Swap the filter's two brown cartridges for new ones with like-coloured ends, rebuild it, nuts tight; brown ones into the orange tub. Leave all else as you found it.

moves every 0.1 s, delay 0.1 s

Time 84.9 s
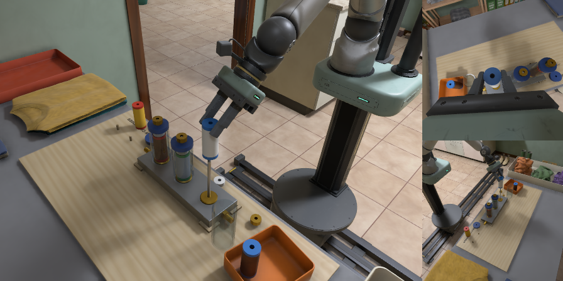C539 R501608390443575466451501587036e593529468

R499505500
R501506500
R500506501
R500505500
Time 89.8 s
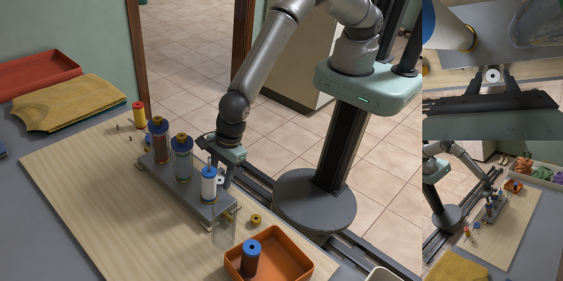C539 R509670411487598489433500574047e564555469

R500500501500500500475
hold
R500500500
hold
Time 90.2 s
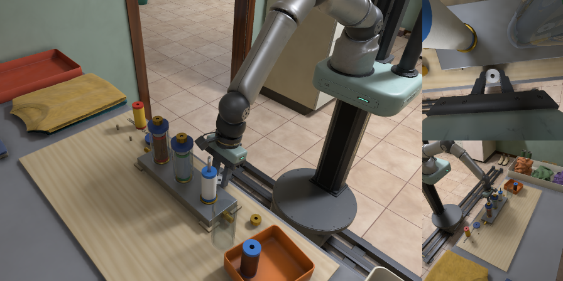C539 R509670411487598489433500574029e564554469

hold
R500500500500500500491
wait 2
R500484500
R500467499
R499454498
R498449496
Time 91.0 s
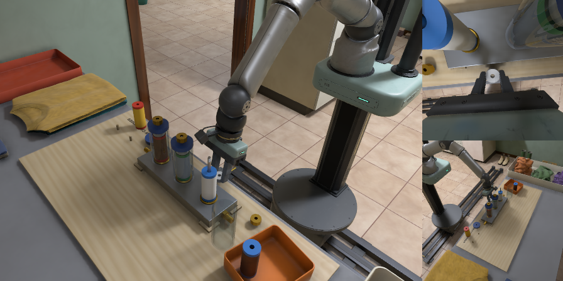C539 R509660411487598488433500574029e567548472

R497447491
R495448486
R493452479
R490455473
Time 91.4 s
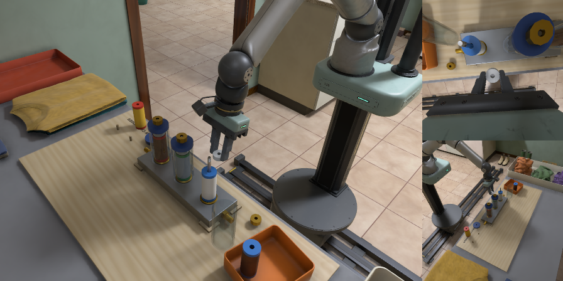C539 R507637406487598488433500574029e571542473

R489463469
R489473469
R491491477
R494507485
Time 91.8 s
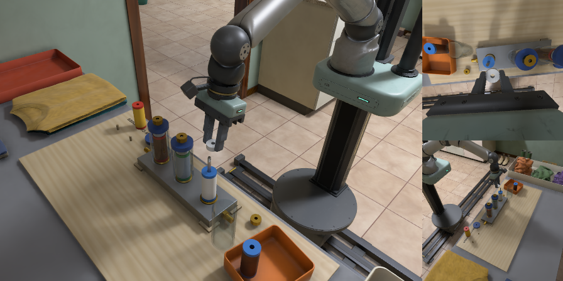C539 R503622393487599489433500574029e569552466

R497509493
R499504498
hold
hold
